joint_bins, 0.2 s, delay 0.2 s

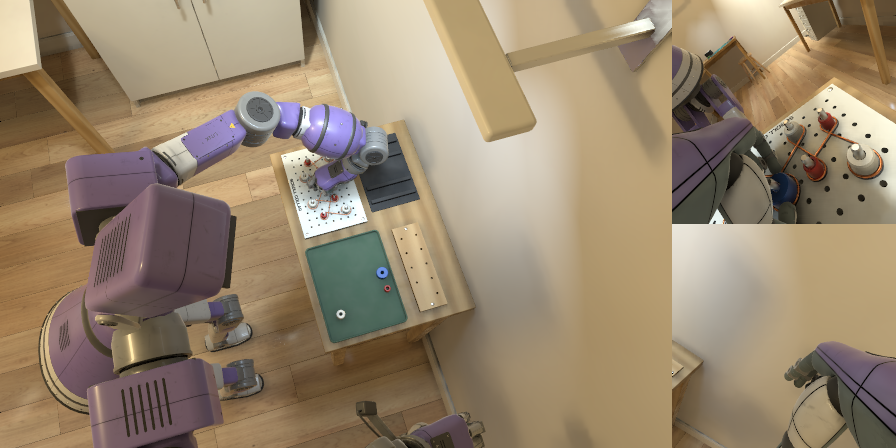R joints 21 117 20 111 102 -61 32, 473 -339 402, 0 0 -100, 100 0 0, 96, tips 15 -12 123, 21 106 124, 4 106 125, -13 107 122. L joints 96 34 -97 54 102 -101 -160, 468 281 9, -2 -3 -100, 100 1 -2, 20, tips 16 -23 107, 17 -71 108, 6 -45 65, -10 -42 57. Torso joints 433. Base. Camera 333 -258 1298, 9 32 -94, 96 -27 0

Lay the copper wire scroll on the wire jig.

128 128 128 128 128 128 128 255 128 128 128 128 128 128 128 128 128 128 128 128 128 128 128 128 128 128 128 67 128 130 128 128 126 128 128 128 128 128 128 128 128 128 128 128
